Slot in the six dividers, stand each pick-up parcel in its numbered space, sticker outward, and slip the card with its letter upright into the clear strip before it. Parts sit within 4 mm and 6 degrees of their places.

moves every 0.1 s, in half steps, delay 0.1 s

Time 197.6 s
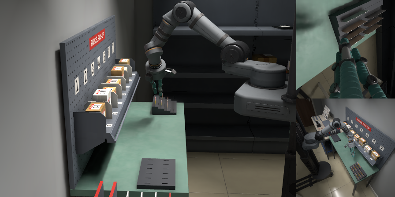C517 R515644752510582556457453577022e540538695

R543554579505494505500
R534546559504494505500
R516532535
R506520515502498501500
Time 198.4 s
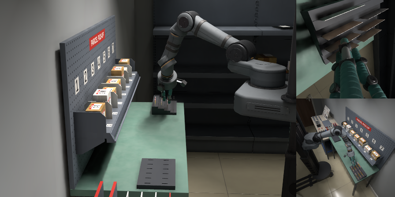C517 R525657768505581559455449573022e545547707

R501520504501500502500
R504538505
R503536503501500502500
R500522500
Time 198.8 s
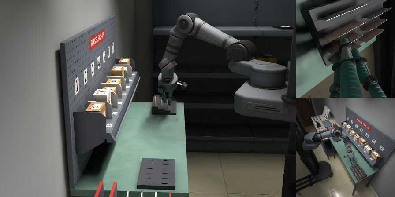C517 R525662769504581559455449573022e544552708

hold
hold
R501500502
R501502502500500500478
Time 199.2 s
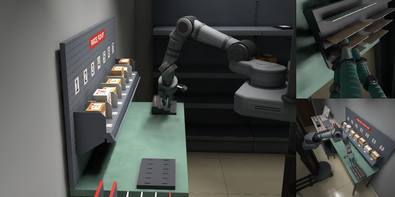C517 R525664768504580559455448573022e544553709

hold
hold
hold
hold
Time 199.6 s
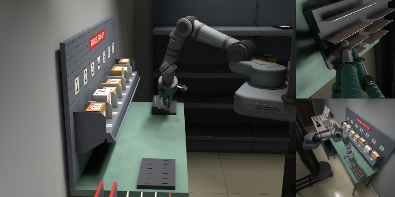C517 R525664769504580559455448573006e544553709

hold
hold
hold
hold
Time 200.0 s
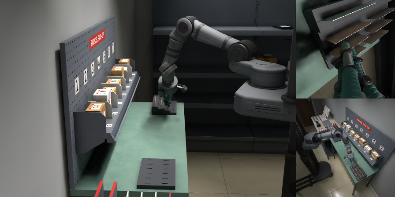C517 R525664769504580559455448573004e544553709

hold
R500482500
R496462501
R481436507502502501500
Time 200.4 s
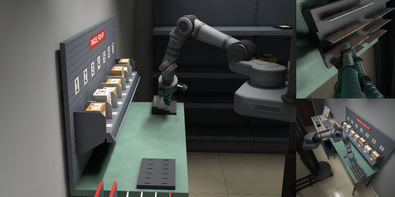C517 R525660769503580559455448573004e545549708

R465416516505506503500
R444408529505506505500
R428410537505504509500
R421412543503502512500
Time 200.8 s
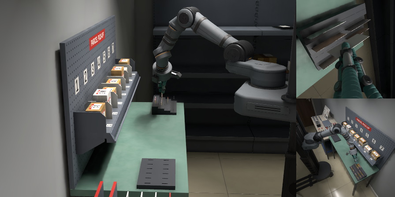C517 R513641774502579561461444573004e544541703

R419410544504500513500
R420412542503498518500
R423416537501494518500
R430428532499492519500
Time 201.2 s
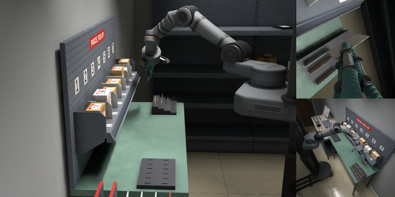C517 R496622783492578562467440573004e543541703

R443446527497494518500
R461470517499496511500
R477490507
R488500501501498502500
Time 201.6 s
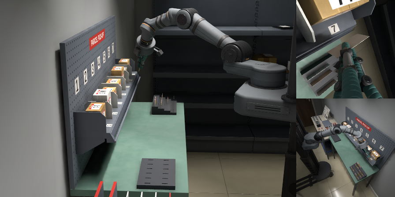C517 R487615786484578560470438573004e542544705

hold
hold
hold
R487510499
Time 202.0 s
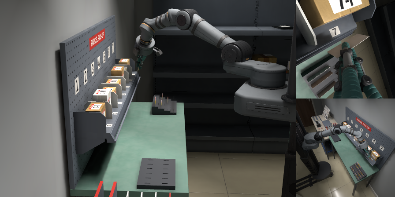C517 R487615786483578560470438573004e542544705

R477520500502502501500
R482522501
R492518502
R500514500
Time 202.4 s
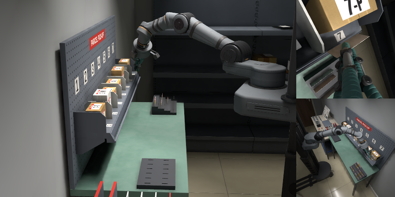C517 R483619787484578561471437572004e539549705

R502514499
hold
hold
hold
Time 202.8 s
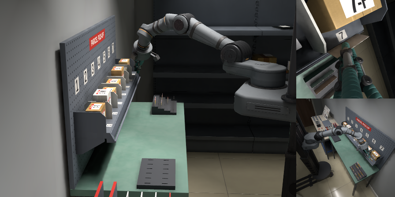C517 R483620787483578561471437572004e539549705

R504508499
R510516499
R515520500
R514522498498500499500
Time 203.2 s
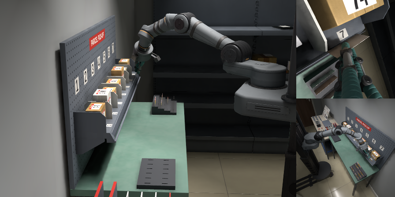C517 R484622786482577561471437572004e540548705

R512518499
hold
hold
hold
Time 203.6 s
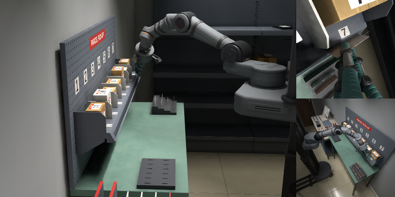C517 R485623786482577561471437572004e541548705

R507510502
R509512502
R509514504
hold
hold
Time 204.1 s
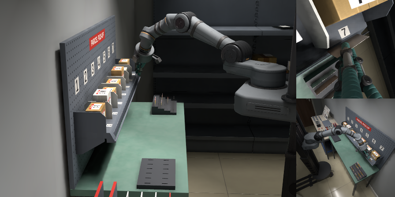C517 R485623786482577561471437572004e541548705

R505508505499502496513
R499500504497502497526
R495500505499500502500
R495500504500500506500
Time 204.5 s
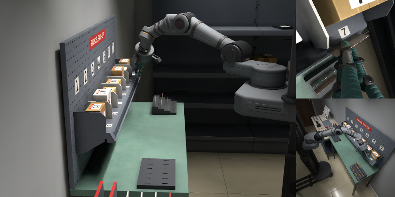C517 R484623786483578560471438572018e540549706

R498500501
hold
hold
hold
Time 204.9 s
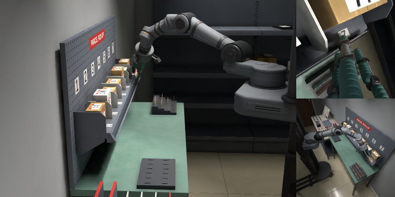C517 R484624787481578560472437572032e541549706

hold
hold
hold
R498502501501500504506
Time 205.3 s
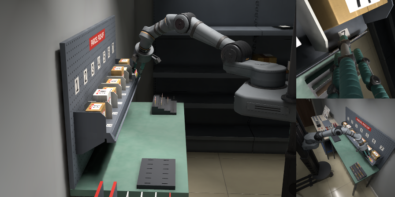C517 R484624787481578560472437572032e541549706

R494502502500500508510
R494498502501500510500
R494498500501500510500
R494492500500500508500
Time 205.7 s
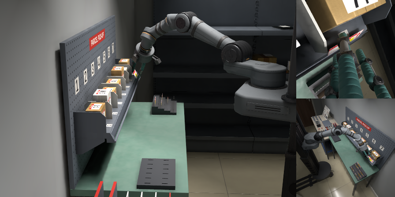C517 R484623787477576561476435572042e542546706

R493488504500498508500
R501490516
R507498525
R512510519
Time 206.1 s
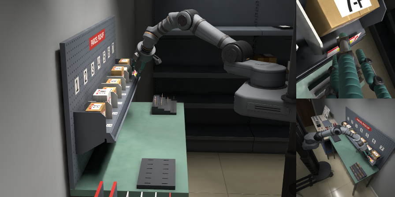C517 R483621789472575561479434572042e544546708

R510514505
R508516498
R508516498
R508514500
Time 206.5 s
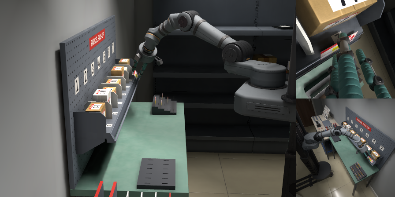C517 R485624790473575561479434572042e545546709

R507512502
R502508501
R502506499
R502504499
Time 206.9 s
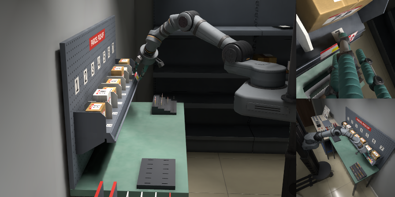C517 R486627791473575561479434572042e545547709

R502504499
hold
R502504499
hold
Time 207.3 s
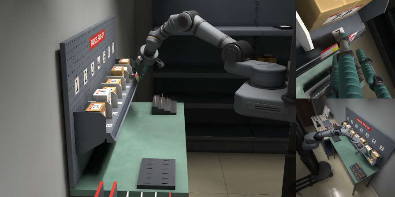C517 R486627791472574561479433571042e545547709

hold
R519488494496504495480
R538480487492504488500
R556512471485502477500
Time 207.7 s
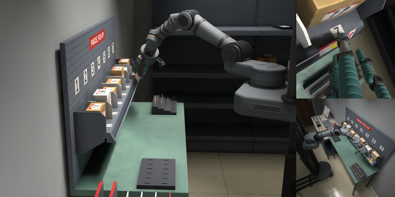C517 R490625789477577559477436574038e546544709

R569556457478500467500
R565584450473498464500
R554590449472494468500
R543582454474492474500
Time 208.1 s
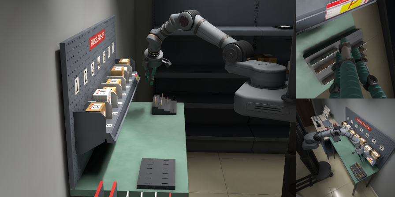C517 R504640779496590544463458583023e545548710

R534566465478492481500
R518542482487494489500
R507524494
hold
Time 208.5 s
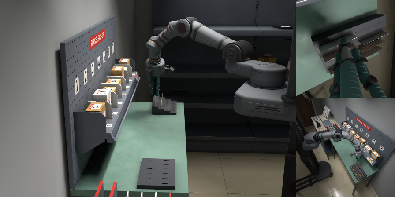C517 R508650774503594534456471585022e544555713

R500502500
hold
hold
hold
R500520500
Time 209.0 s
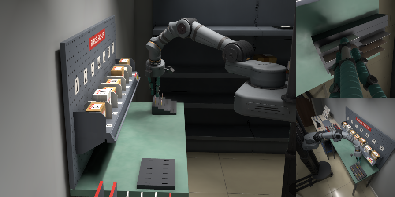C517 R508651774503594534456471585023e544555713

R501538498501502502500
R501538498
R498524501
R498510501
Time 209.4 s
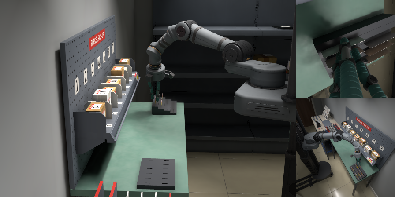C517 R508658774502594534457470585023e543559714

R500502500
hold
R500500500502500499478
R500500500
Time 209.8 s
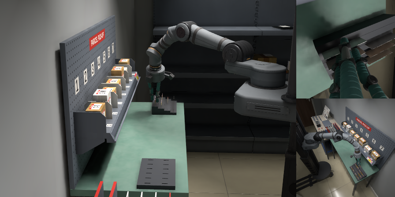C517 R509658774502594534457470585022e543559713

hold
hold
hold
hold
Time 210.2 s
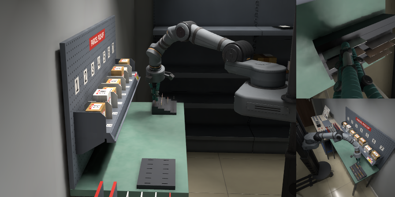C517 R509658774502594535456470585005e543559713

hold
hold
hold
hold
R500482500
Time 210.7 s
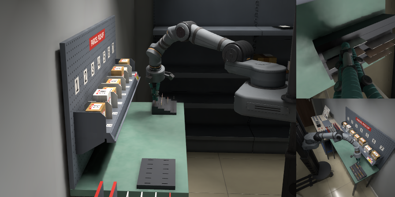C517 R509658774502594535456470585004e543559713

R496464495498500501500
R488456460495500497500
R479458421494502493500
R469462392495504489500
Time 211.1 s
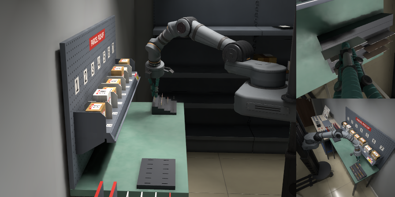C517 R506649766504595532456472586004e542551708

R467466378492504488500
R469470376493504490500
R469472376493502491500
R471472375495502491500
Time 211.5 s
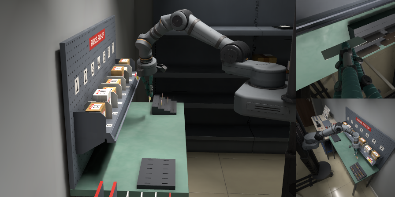C517 R499642740511595528456479587004e534542693

R471470375496502493500
R471470375498502494500
R472470375498502494500
R473470377498500494500
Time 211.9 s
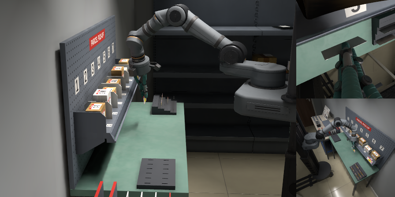C517 R493635712515595527457482588004e529536676

R473472377499500496500e484490430
R473472377501500498500
R475470378
R475468378502500499500
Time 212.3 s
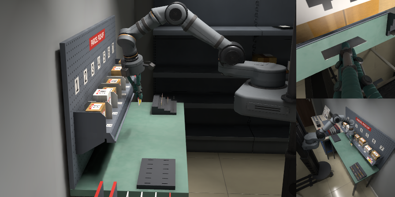C517 R487629685517595528456482588004e527534659

R475470376502498501500
R475472378503498503500
R475470378504498505500
R475470378502498506500
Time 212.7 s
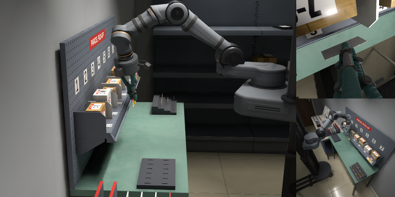C517 R481622658514594531456478587004e525532641

R477470376502498508500
R478472379503498510500
R478472381503496510500
R479476398503496510500
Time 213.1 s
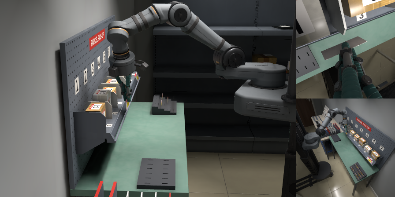C517 R476615631507594533455474585004e525533624

R482482422503498510500
R485492456502500506500
R489498484
R493502498
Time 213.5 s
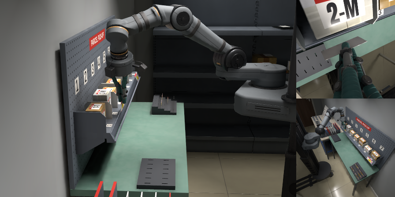C517 R473613620503594535456470585004e525535615

hold
R500500500
hold
R498502501
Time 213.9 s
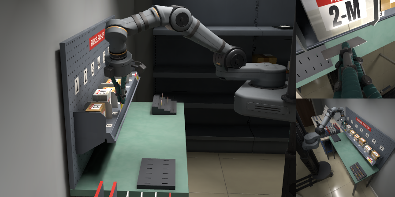C517 R473613620503594534456470585004e525535615

R488508501501500502500
R478516502
R482520501501500502500
R492520500
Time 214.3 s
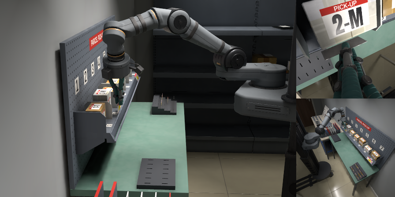C517 R470616620502594535456470585004e522538615

R500514500
R502512499
hold
hold
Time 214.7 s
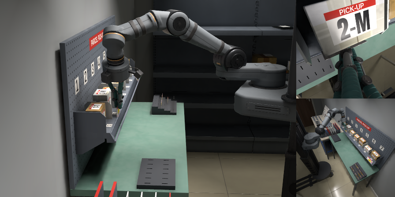C517 R469619620502594535456469585004e522539615

R500502500
hold
R500500500
R500496500
R500490500
hold
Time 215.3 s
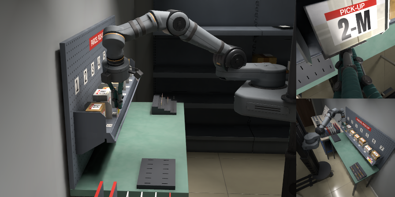C517 R469618620502594535456469585004e522539615

R502498499
R502506499
R500510500
R500508500
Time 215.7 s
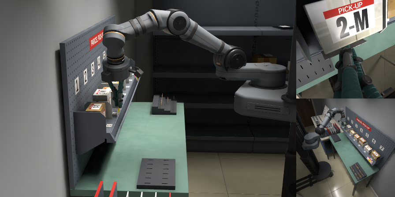C517 R470618620502594535456469585004e522539615

hold
hold
hold
R506508500
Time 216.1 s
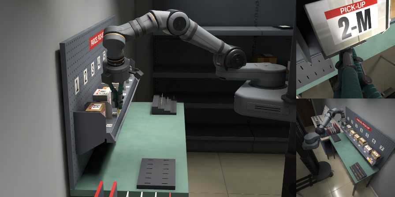C517 R470619620502594535456469585004e522539615

R511518501
R513520501
R512518499
R512518499
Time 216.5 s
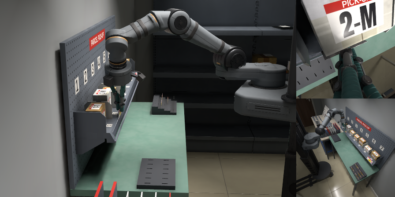C517 R472622620501594535456469584004e523538615

R510516499
R508510500
hold
hold
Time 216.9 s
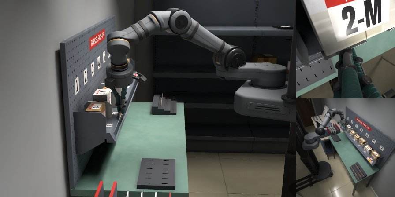C517 R472623620500594535456469584004e524537615

R506504498499500496513
R504500499499500496526
R504502499498500501500
R502502499499500504526
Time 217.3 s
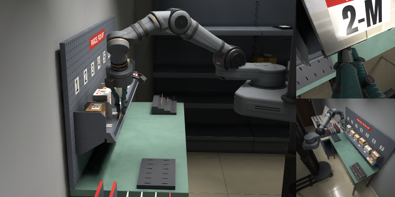C517 R472624620501594534456469584021e524537616

R500502500500502508500
R498500501500502508513
R500498500500500508500
R499494498501500510500
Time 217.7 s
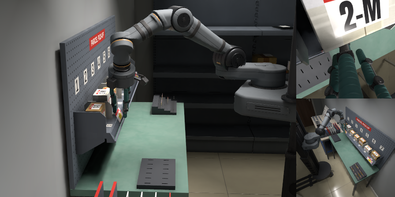C517 R472624620495594535459466585043e526535617

R500488500501500510500
R500482500500500508500
R504488499
R506498498
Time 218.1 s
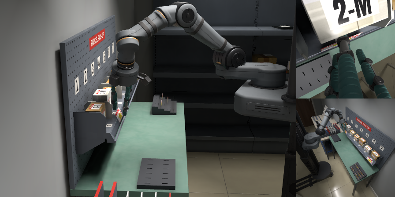C517 R473621620489593535461464584043e530531617

R508508500
R508514500
R508512498
R506510498
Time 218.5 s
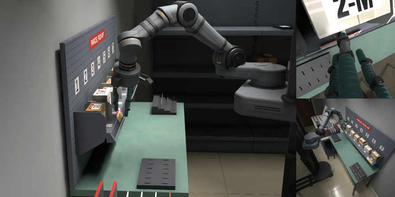C517 R474623620490593535461464584043e530531617

R504506499
R502506499
R502504499
R502504501
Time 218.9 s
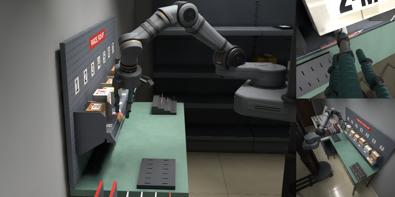C517 R475624620490593535461464584043e530531617

hold
hold
R512486519499500496479
R522472541496500493500
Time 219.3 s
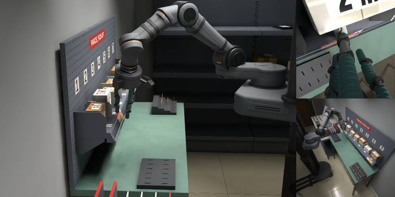C517 R476623621490593535460464584042e531530619

R530478577490502488500
R537498606489504484500
R537514622489504482500e504494595
R537522621489504482500
